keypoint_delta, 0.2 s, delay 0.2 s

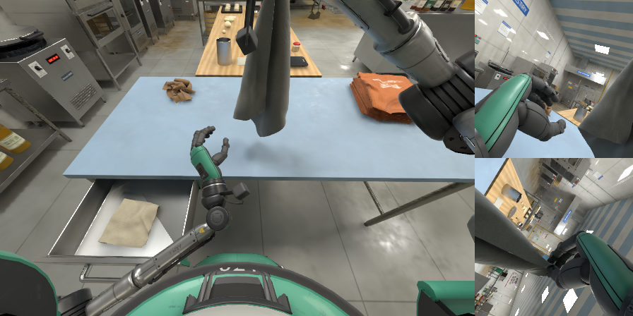R 71 14 458, 67 12 73, -74 1 68, 0, tips 16 44 122, 21 58 125, 4 55 124, -13 53 122, -28 55 109. L -55 323 324, 30 11 95, 79 52 -31, 33, tips 15 -22 124, 21 -71 125, 4 -71 125, -13 -72 122, -27 -73 109. Base. Head 0 48. Camera 1334, 0 80 61, 100 0 0

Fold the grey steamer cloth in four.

R491492495503494497504493498t501509497i499493497m500498499r500500500l500500500 L517513488468486518483475500t500500500i500501500m500500500r500501500l500499500 B500500500
